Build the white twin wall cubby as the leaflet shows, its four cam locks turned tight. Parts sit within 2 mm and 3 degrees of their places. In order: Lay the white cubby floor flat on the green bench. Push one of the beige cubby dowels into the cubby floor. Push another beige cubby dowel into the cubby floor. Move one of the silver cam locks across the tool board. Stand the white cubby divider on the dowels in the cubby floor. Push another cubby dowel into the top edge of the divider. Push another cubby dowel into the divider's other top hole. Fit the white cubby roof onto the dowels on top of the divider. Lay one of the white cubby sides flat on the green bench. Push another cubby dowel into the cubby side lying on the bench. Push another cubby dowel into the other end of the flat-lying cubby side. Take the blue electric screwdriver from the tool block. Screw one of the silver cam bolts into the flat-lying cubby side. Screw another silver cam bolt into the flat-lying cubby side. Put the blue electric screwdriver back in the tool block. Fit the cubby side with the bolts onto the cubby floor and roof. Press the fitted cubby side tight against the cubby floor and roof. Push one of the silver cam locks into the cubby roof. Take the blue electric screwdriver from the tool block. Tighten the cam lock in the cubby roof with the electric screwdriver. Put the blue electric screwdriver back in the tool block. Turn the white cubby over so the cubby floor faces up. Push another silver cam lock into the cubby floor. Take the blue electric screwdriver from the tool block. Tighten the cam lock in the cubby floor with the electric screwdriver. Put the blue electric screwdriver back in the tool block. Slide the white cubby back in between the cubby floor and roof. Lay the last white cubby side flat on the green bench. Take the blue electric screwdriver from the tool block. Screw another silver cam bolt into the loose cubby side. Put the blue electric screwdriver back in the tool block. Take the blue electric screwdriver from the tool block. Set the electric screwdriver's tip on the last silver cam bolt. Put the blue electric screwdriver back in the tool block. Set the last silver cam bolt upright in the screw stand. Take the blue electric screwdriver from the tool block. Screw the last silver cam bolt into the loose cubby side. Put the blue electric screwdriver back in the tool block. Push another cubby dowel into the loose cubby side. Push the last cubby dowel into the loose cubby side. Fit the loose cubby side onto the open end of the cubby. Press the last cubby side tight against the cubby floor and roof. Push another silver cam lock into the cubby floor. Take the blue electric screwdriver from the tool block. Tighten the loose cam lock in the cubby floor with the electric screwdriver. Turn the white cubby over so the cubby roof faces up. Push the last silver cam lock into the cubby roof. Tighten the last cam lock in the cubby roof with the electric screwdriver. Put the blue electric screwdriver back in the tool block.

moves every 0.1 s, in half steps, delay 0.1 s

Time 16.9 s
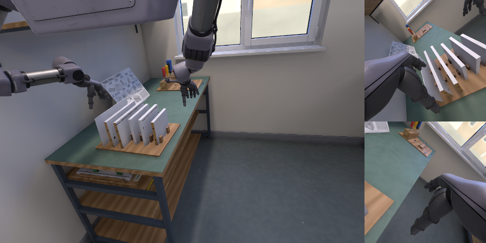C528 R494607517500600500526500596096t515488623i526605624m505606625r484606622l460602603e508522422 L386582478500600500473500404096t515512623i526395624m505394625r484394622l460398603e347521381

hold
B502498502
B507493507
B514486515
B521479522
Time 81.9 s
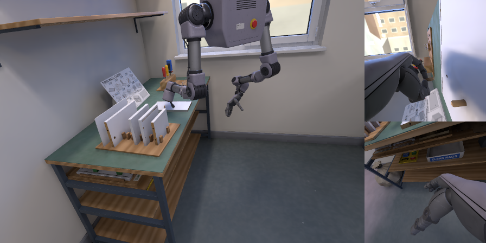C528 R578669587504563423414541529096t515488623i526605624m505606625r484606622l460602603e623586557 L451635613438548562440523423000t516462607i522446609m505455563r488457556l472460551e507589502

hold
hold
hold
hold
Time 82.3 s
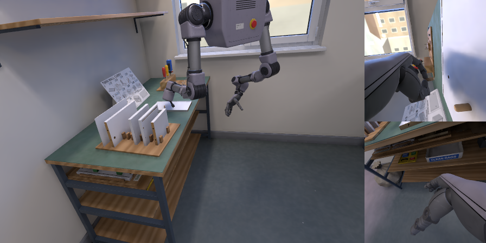C528 R578669588504563423414541529096t515488623i526605624m505606625r484606622l460602603e623586557 L451635614438548562440523423000t516462607i522446609m505455563r488457556l472460551e507589502

L501514498
L502528496
L502526496
L500514500
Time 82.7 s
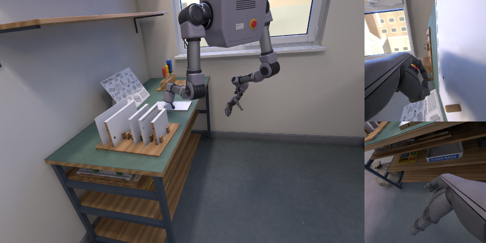C528 R578669588504563423414541529096t515488623i526605624m505606625r484606622l460602603e623586557 L451639614438548562440523423000t516462607i522446609m505455563r488457556l472460551e506589503

hold
hold
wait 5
L500506500498500499500
L500512500
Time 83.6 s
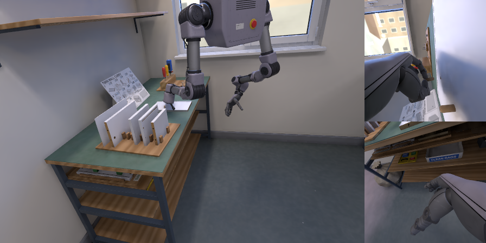C528 R578669588504563423414541529096t515488623i526605624m505606625r484606622l460602603e623586557 L451640614438548562440523423000t516462607i522446609m505455563r488457556l472460551e506589503

L499514502
L499514502501500498500
L499510502
L499508502
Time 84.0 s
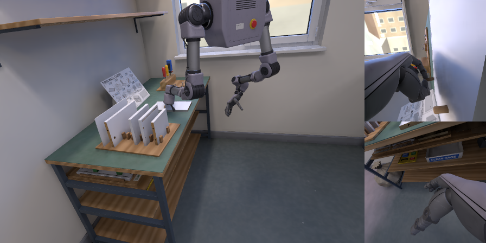C528 R578669588504563423414541529096t515488623i526605624m505606625r484606622l460602603e623586557 L451643614439549562440523423000t516462607i522446609m505455563r488457556l472460551e504589504

L500506500
L500506500
L501506498
L502504496
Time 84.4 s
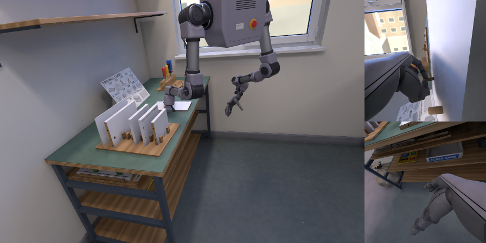C528 R578669588504563423414541529096t515488623i526605624m505606625r484606622l460602603e623586557 L451644614439549562440523423000t516462607i522446609m505455563r488457556l472460551e504589504

L502504494
L504504495
hold
hold
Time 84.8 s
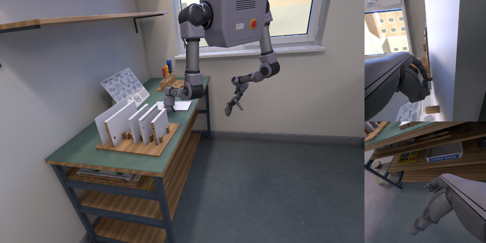C528 R578669588504563423414541529096t515488623i526605624m505606625r484606622l460602603e623586557 L451645613439549562440523423000t516462608i522446609m505455563r488457556l472460551e504589504

hold
hold
hold
L502500496t503495498i500507495
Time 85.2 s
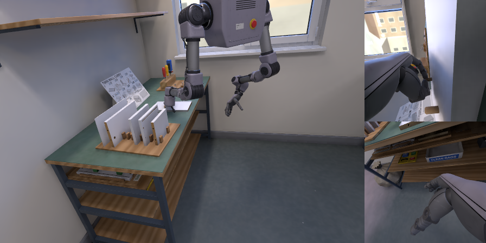C528 R578669588504563423414541529096t515488623i526605624m505606625r484606622l460602603e623586557 L451645613439549562440523423000t516462608i522446609m505455563r488457556l472460551e504589504

L502502494t502496499i499506496
L503502493t502497499i500505497
L505502493t501497499i500504498m500500501r500500501
L505500493t501498499i500503498l500500501
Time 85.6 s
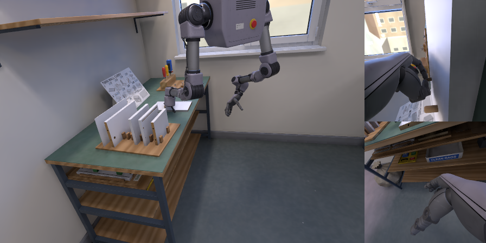C528 R578669588504563423414541529096t515488623i526605624m505606625r484606622l460602603e623586557 L452646612439549562440523423000t516462608i522446609m505455563r488457556l472460551e504588502

L502500494t500498499m500500502r500501502l500501502
L502500496m500501503r500501502
Li500502499r500501502l500501502
Lm500501502r500501502
